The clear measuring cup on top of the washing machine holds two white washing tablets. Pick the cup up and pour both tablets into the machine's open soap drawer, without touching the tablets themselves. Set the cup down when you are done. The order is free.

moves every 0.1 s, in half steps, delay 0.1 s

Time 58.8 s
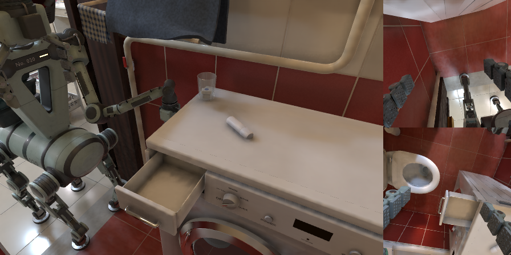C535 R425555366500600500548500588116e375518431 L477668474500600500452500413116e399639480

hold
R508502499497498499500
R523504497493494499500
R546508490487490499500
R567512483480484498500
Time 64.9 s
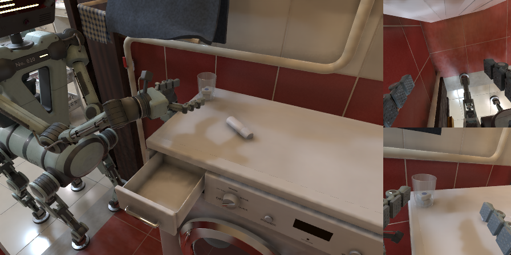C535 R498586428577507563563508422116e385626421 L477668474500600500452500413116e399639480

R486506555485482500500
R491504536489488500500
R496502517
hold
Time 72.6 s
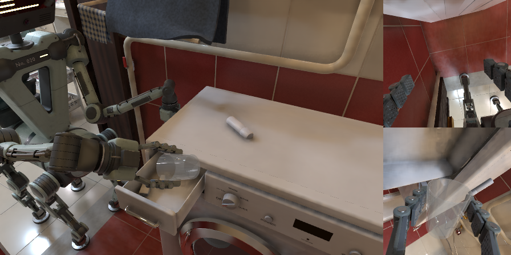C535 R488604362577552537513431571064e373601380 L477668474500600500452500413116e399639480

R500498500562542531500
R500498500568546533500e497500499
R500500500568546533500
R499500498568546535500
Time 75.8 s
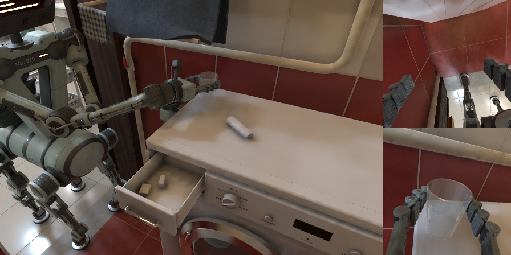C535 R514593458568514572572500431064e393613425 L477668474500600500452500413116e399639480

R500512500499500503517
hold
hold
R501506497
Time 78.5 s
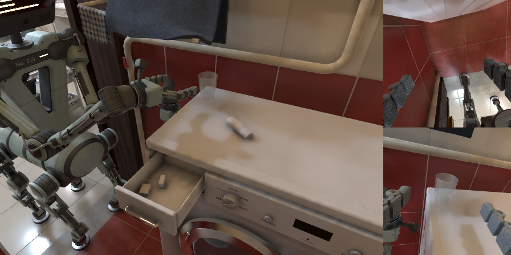C535 R491583434568515571572500431116e382623409 L477668474500600500452500413116e399639480

done
